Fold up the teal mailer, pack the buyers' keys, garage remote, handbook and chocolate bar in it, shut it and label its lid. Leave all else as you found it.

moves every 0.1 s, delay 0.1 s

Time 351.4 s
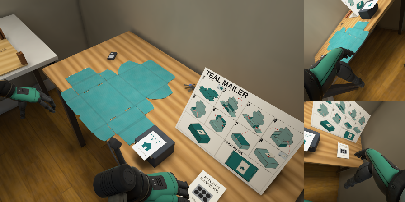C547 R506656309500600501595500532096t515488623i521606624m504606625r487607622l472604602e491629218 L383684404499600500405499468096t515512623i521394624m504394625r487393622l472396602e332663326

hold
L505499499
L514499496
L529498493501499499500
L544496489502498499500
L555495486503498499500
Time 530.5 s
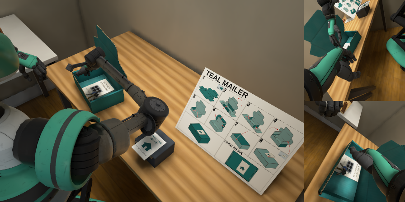C547 R429685455501600499447501585000t553582588i516592628m503581622r484598620l463594602e500654377 L366679452502600500400502507038t515479624i521427625m504427625r487427622l472425609e290636392

Rt480477493i501485497l510478462
Rt490489496i501495499m500498493
Rt497498497i501496499m500500494r500499494l501500494
R504500496t498498499i500498499r500500495
R510499490499500499500t499499499m500500498
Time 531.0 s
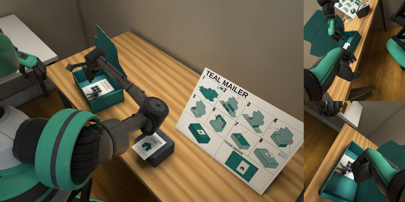C547 R429685455501600499447501585000t523545581i517549625m506544575r490540569l477539560e501654377 L366679452502600500400502507038t515479624i521427625m504427625r487427622l472425609e290636392

R521497480
R533495468498501499500t499500499
R543495459498501499500
R547496453498502499500i500502501
R549496451500502500500i500502501
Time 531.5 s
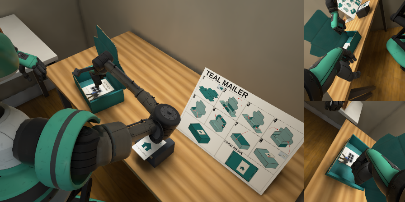C547 R442683443502600497448504585000t522544580i518546624m506544574r490540566l478539560e511653366 L366679452502600499400502507038t515479624i521427625m504427625r487427622l472425609e290636392

R549497450501503501500
R551498453502505502500
R553499459503507503500
R558500471505510503500
R562502485506513503500
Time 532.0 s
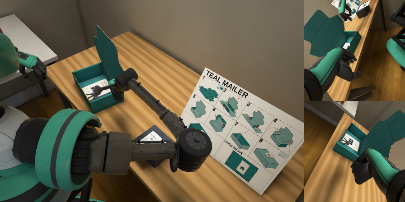C547 R466682420500600501455500589000t521544580i518548625m506544574r490540566l478539560e528639331 L366679452502600499400502507038t515479624i521427625m504427625r487427622l472425609e290636392

R562504503507516503500
R559507519507518502500
R556508531507519501500
R554508538507520501500
R553508541507521500500
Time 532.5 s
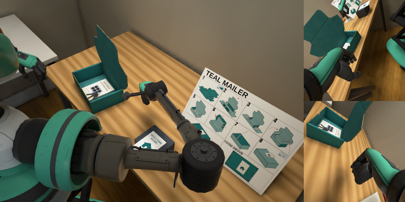C547 R499685425498599514484486598000t521544580i518548625m506544574r490540566l478539560e529627316 L366679452502600499400502507038t515479624i521427625m504427625r487427622l472425609e290636392

R551508543508523498500
R551509543508525495500e499526527
R550509544509527494500
R550508544509528492500
R549509543509529492500
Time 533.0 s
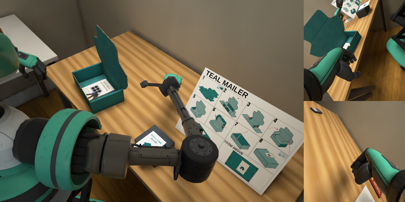C547 R523688445509596525519474595000t521544580i518548625m506544574r490540566l478539560e529637327 L366679452502600500400502507038t515479624i521427625m504427625r487427622l472425609e290636392

R548508538507530491500
R547508530503530490500
R546509519499531489500
R545508509495531489500
R542508502493531490500
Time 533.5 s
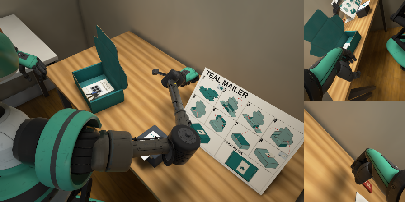C547 R549693461535592520557462573000t521544580i518548625m506544574r490540566l478539560e521653348 L366679452502600500400502507038t515479624i521427625m504427625r487427622l472425609e290636392

R540507500492530490500
R534506499492526491500
R524503500494519493500
R513501500496512495500
R505499500
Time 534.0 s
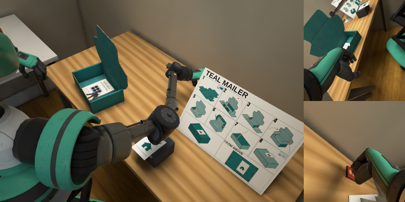C547 R569697459549586489580460546000t521544580i518548625m506544574r490540566l478539560e507654370 L366679452502600500400502507038t515479624i521427625m504427625r487427622l472425609e290636392

hold
hold
hold
R499500500
hold
R501501498
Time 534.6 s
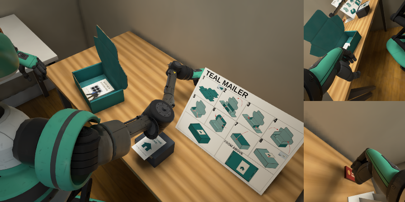C547 R570697459551585485581459543000t521544580i518548625m506544574r490540566l478539560e504653374 L366679452502600500400502507038t515479624i521427625m504427625r487427622l472425609e290636392

R504503496500501500500
R509506492501502500500
R514510488501503500500
R517513486500504500500
R515514487500503501500
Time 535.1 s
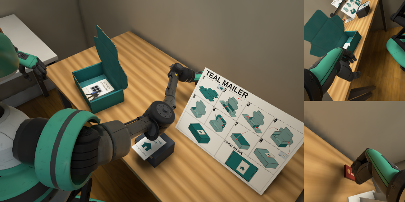C547 R575700455550585484582459540000t521544580i518548625m506544574r490540566l478539560e505654372 L366679452502600500400502507038t515479624i521427625m504427625r487427622l472425609e290636392

R510513491
R506513494500501500500
R502511497
R501508498
R501504499
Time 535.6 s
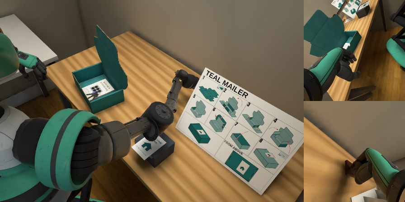C547 R578706452549585483583459538000t521544580i518548625m506544574r490540566l478539560e504655373 L366679452502600500400502507038t515479624i521427625m504427625r487427622l472425609e290636392

hold
hold
hold
R497503503501499501500
R492503507501498501500i499500500
R485502514502495502500
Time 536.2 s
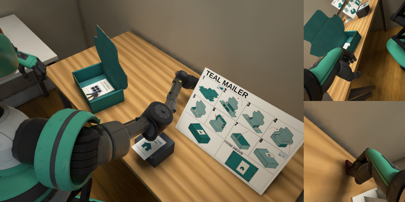C547 R578707453549585484583459538000t521544580i517549625m506544574r490540566l478539560e503656373 L366679452502600500400502507038t515479624i521427625m504427625r487427622l472425609e290636392

R479502519503492502500i500498499e504501496
R476502521504490503500i500497499e505502494
R475500521504490503500
R476498521505490503500
R476499521505490503500
